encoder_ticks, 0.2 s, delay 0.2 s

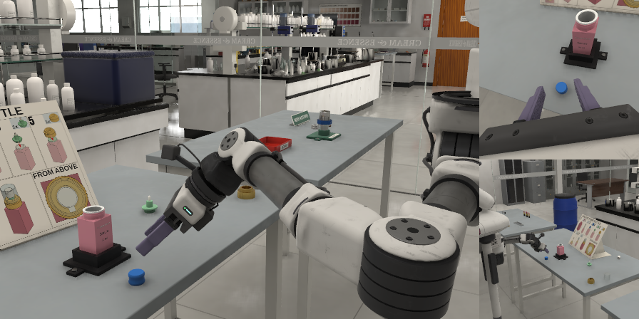R joints -76 84 85 131 -46 -78 113, 754 96 81, 71 13 -69, 18 -98 -1, 54. Torso joints 595. Base. Camera 423 838 428, 22 -94 -25, -97 -23 0
1187,3004,3019,3539,1520,1157,3333,54,595,0,0,2048

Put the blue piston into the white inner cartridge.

1181,2997,3033,3541,1535,1160,3329,54,595,0,0,2048
